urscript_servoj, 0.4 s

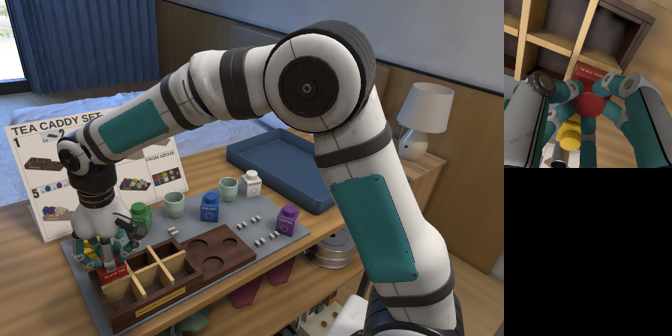R joints -13 24 99 -2 56 -29, 595 113 115, 2 -3 -100, 73 68 -1, 28, tips 0 -21 146, 20 -6 146, 13 18 146, -13 18 146, -21 -6 145. Torso joints 605. Camera 89 378 651, 48 -72 -51, -80 -59 8
servoj([-0.2236, 0.4262, 1.7254, -0.0418, 0.9744, -0.4999])
rq_move(210)
set_thumb([0.000, -0.021, 0.146])
set_index([0.020, -0.006, 0.146])
set_middle([0.013, 0.018, 0.146])
set_ring([-0.013, 0.018, 0.146])
set_little([-0.021, -0.006, 0.145])
set_torso([0.605])

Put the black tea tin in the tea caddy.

servoj([-0.2235, 0.4484, 1.7419, -0.0431, 0.9342, -0.4982])
rq_move(234)
set_thumb([0.000, 0.009, 0.125])
set_index([-0.018, 0.004, 0.116])
set_middle([-0.010, -0.015, 0.114])
set_ring([0.011, -0.015, 0.113])
set_little([0.016, 0.006, 0.115])
